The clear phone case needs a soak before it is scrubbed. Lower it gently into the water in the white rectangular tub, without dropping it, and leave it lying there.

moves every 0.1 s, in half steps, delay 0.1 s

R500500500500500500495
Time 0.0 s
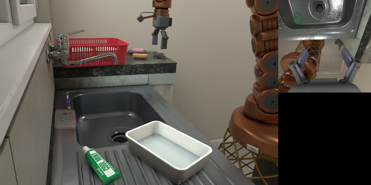C521 R525540509500600500471500596096e578462489

R492508490498506501500
R478522476496518501486
R461536459496530501500
R449548445495540504487
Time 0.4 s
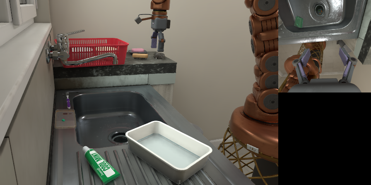C521 R522543505499600498479502598082e577463488

R441558435493544505500
R438560434491548505484
R436558435491548505500
R436556435490548508485
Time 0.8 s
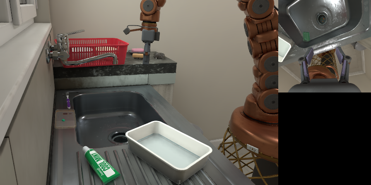C521 R509555492496600495512506599066e566469482

R436558435492548507500
R431558439492548507488
R428556440491548505500
R425554443492546507489
